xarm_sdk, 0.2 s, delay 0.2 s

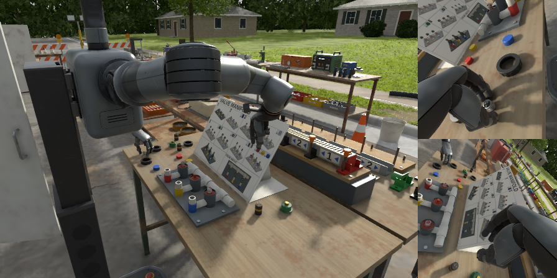R 461 -302 307, 0 0 -100, 45 89 0, 25, tips 17 26 124, 25 67 124, 6 67 125, -13 40 66. L 283 430 18, 0 -1 -100, -65 76 0, 30, tips 17 -24 124, 26 -71 125, 6 -70 124, -13 -40 66. Base. Camera -114 -903 665, 49 78 -39, 85 -53 0
right.set_servo_cartesian([460.7, -301.6, 306.8, -179.8, -0.1, 153.5])
right.set_gripper_position(218)
right.move_thumb(17.1, 26.3, 123.9)
right.move_index(25.4, 67.5, 124.5)
right.move_middle(5.6, 67.4, 124.9)
right.move_ring(-13.1, 40.1, 66.2)
left.set_servo_cartesian([283.4, 430.2, 17.7, -179.8, -0.4, -139.3])
left.set_gripper_position(270)
left.move_thumb(16.7, -23.5, 123.5)
left.move_index(25.7, -70.6, 124.7)
left.move_middle(5.6, -70.4, 124.4)
left.move_ring(-13.1, -40.0, 66.2)
base.move(0.0, 0.0, 0.0)

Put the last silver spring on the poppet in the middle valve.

right.set_servo_cartesian([460.7, -301.6, 306.7, -179.8, -0.2, 153.5])
right.move_thumb(17.1, 25.6, 124.0)
right.move_index(25.8, 66.8, 124.5)
right.move_middle(5.6, 67.5, 124.9)
right.move_ring(-13.2, 40.0, 66.2)
left.set_servo_cartesian([282.2, 430.2, 20.2, -179.9, -0.4, -139.3])
left.set_gripper_position(269)
left.move_thumb(16.8, -22.9, 123.2)
left.move_index(26.0, -70.5, 124.7)
left.move_middle(5.6, -70.8, 124.4)
left.move_ring(-13.1, -40.0, 66.3)
